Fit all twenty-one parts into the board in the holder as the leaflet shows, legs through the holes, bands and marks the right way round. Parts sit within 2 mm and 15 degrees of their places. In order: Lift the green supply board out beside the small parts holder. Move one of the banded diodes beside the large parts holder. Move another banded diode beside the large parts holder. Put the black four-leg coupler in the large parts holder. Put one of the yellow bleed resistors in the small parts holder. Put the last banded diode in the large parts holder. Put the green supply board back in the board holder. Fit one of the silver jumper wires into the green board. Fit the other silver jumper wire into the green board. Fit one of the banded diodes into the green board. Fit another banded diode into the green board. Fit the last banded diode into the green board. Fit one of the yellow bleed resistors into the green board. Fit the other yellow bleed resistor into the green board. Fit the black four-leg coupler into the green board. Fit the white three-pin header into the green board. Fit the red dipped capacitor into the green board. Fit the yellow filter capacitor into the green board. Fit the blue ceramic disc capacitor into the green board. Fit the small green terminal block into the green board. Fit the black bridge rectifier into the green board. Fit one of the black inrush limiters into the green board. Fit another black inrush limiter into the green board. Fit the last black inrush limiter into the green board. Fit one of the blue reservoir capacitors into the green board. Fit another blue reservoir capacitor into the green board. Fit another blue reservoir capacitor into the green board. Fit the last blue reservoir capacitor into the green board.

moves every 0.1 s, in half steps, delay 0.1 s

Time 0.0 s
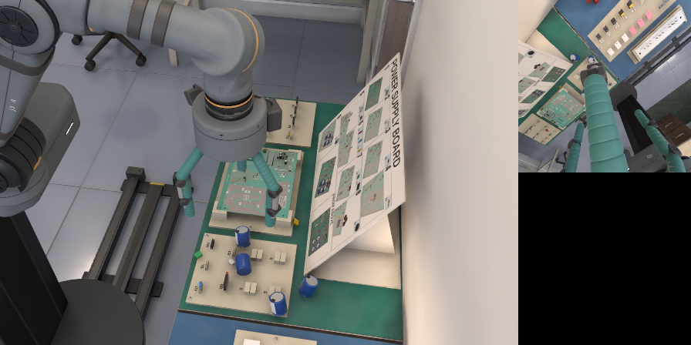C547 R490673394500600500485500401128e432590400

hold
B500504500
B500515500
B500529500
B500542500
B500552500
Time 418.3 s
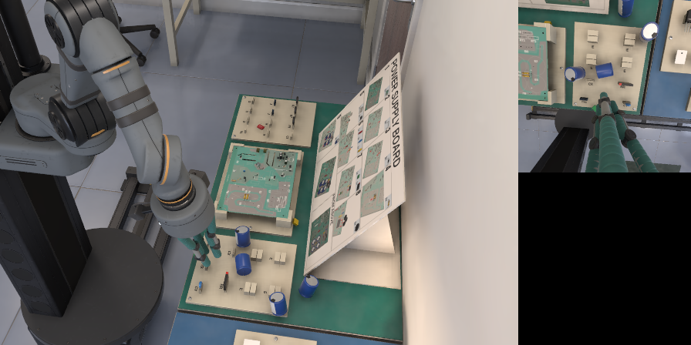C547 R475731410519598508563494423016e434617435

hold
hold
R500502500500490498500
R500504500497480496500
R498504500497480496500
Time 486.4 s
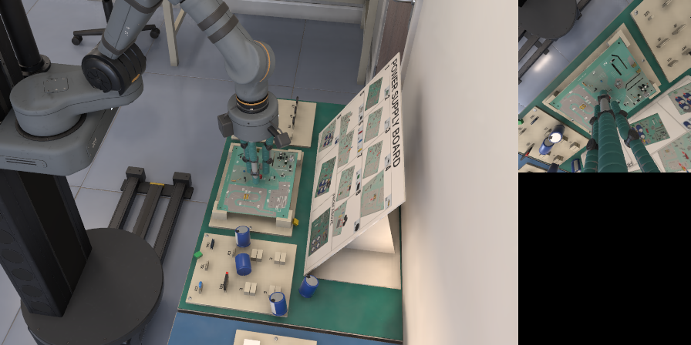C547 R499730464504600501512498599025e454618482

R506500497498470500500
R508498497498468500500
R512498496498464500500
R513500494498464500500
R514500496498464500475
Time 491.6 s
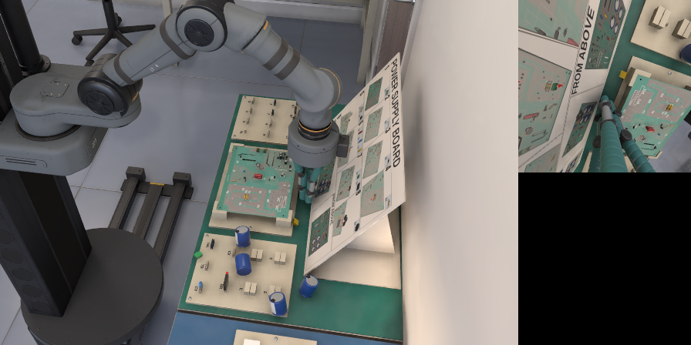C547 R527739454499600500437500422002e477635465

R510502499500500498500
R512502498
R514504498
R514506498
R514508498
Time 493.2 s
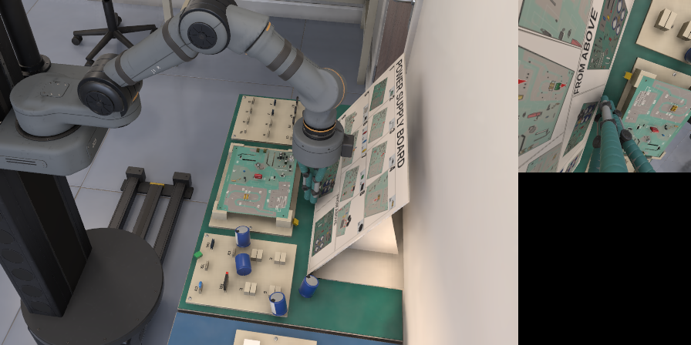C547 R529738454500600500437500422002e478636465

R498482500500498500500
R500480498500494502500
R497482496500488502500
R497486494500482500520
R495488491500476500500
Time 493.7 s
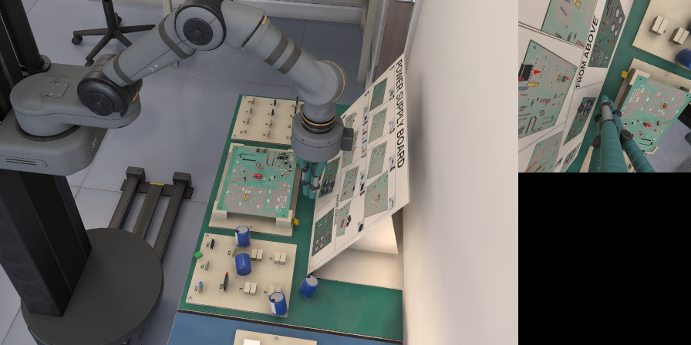C547 R528734454499600500441500419002e477634465

R494490485500470500500
R494492483500468500500
R491494481500466500500
R491496479500466500500
R491498479500466500500
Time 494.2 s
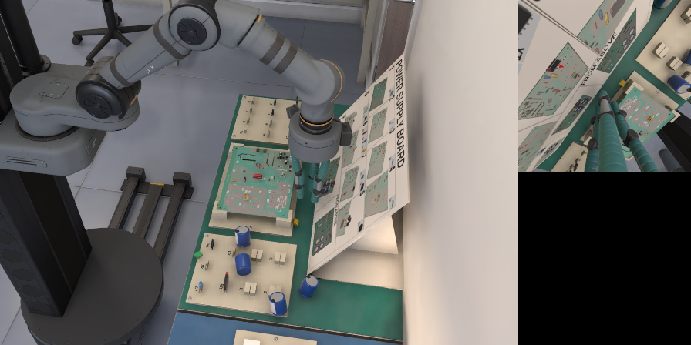C547 R527731450500600500466500406022e474632462

R491500479500466500500
R491500479500464500500
R491500479500466502500
R491500481500468502500
R491502481500470500500
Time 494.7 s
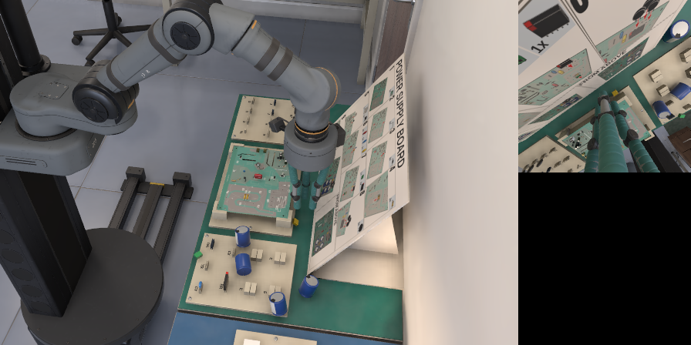C547 R524731444500600500499500400022e473632458

R492500483500470500500
R494500487500474500500
R496500488500478500500
R497500492500480500500
R497500494500484500500
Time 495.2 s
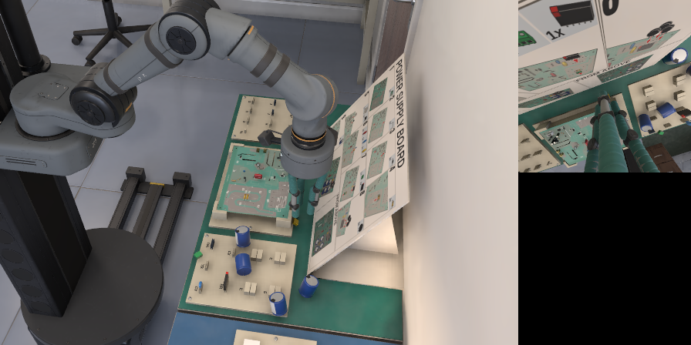C547 R522731440499600500525500403022e472632455

R497504496500488500500
R498508498500490500500
R500512500
R500512500
R500508500
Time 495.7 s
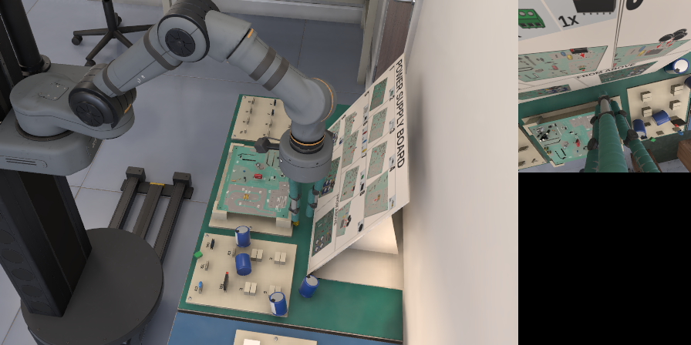C547 R522733439500600500536500407022e472632454

hold
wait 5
R502500500
R502500502
R502502502
R502508500
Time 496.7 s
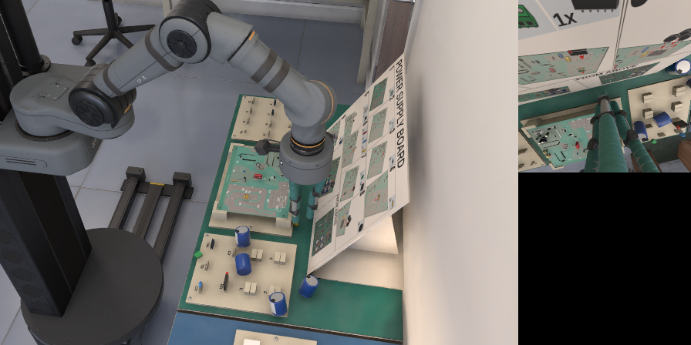C547 R522734439500600500536500407022e472633454

R500512500
R500512500
R500510500
R500510500
R500510500
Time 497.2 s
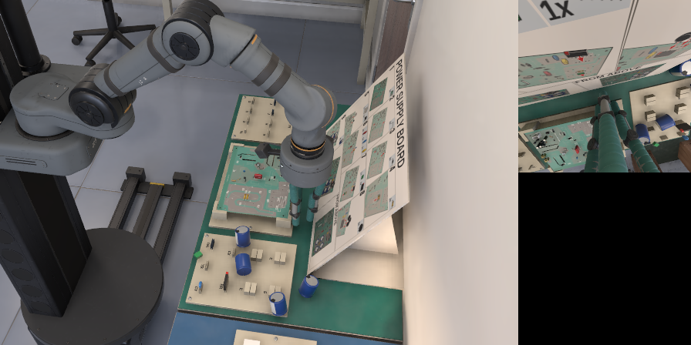C547 R522736439499600500536500407022e473634454

R500510500
R500510500
R500510500
R500508500
R500506500
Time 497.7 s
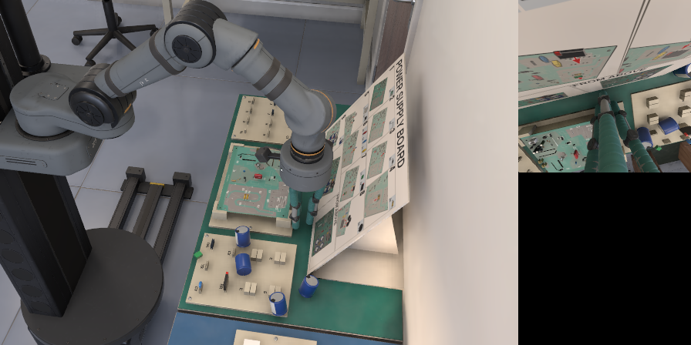C547 R522739439500600500536500407022e474635453

R500504500
hold
R500502500
hold
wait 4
R500500500501500504500
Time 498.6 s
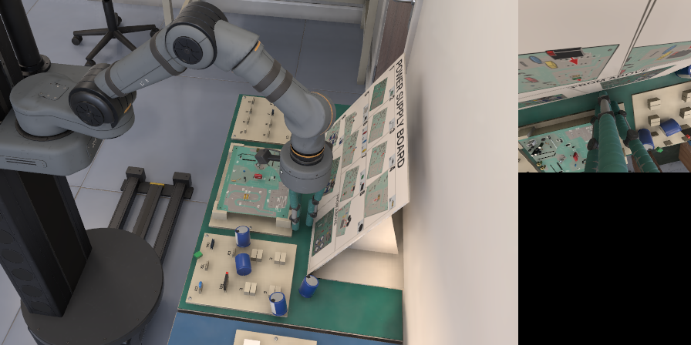C547 R522740439500600500536500407022e474635453

R498500500501500506500
hold
hold
R500500500
R500500500500500500493
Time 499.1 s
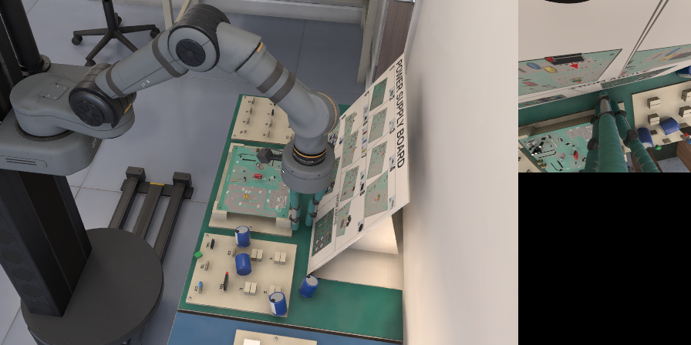C547 R522740439497600501536502407022e475636453

hold
R500500500
hold
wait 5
R502498500
R502494500
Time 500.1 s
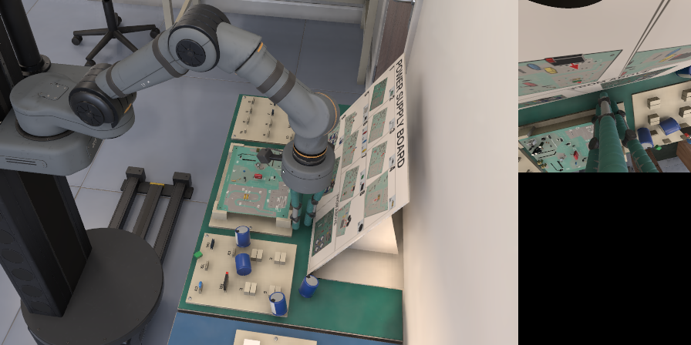C547 R522740439497600501536502407017e475636453

R500492500
R500490500
R502488500
R502486500
R502484500
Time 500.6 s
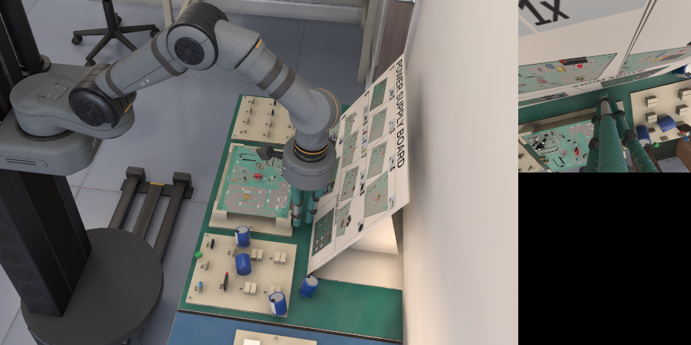C547 R523737439497600500536502407017e475636453

R502480500
R500478500
R500478500500504500500
R500480500500508500500
R500482500502516498500
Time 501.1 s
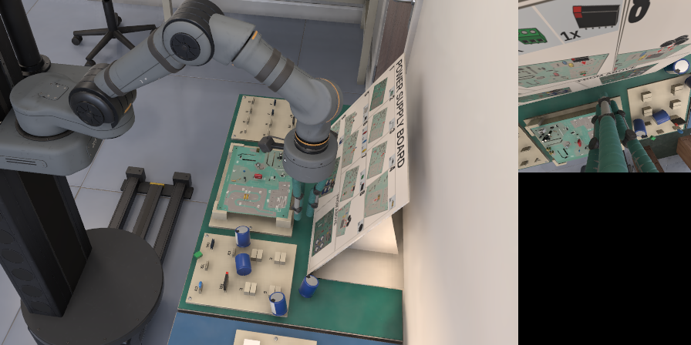C547 R523732439497600501534501406017e473634454

R498484498502524498500
R495486497500528498500
R495486497500532498500
R494488497502536498500
R492490497504536497500
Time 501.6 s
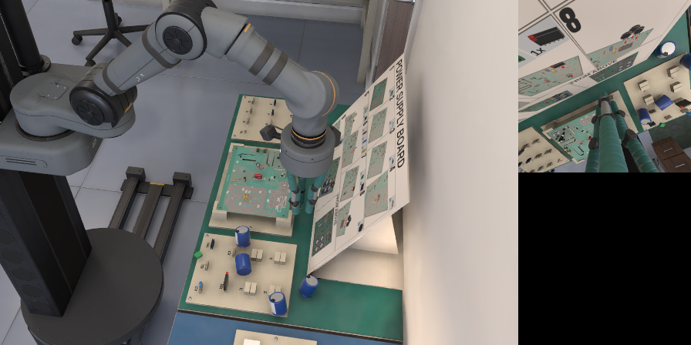C547 R522727438500600502509502400017e471631454

R491490495501536496500
R493490495501536496500
R492492497504536497500
R491496495504536497500
R491498493502534498500
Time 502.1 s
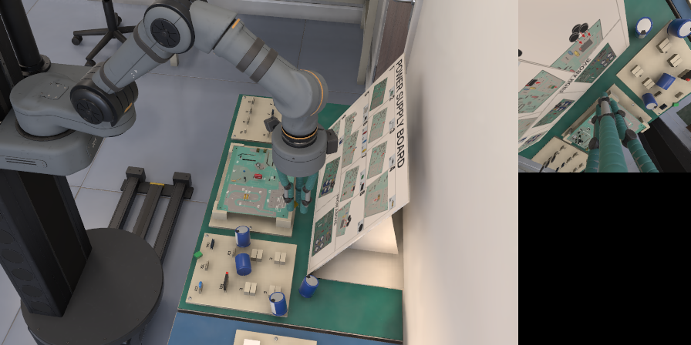C547 R520725437504600504474505404017e467628454

R489496493502534498500
R489496493504536497500
R489498493504536497500
R489500493504536497500
R489500495506536499500
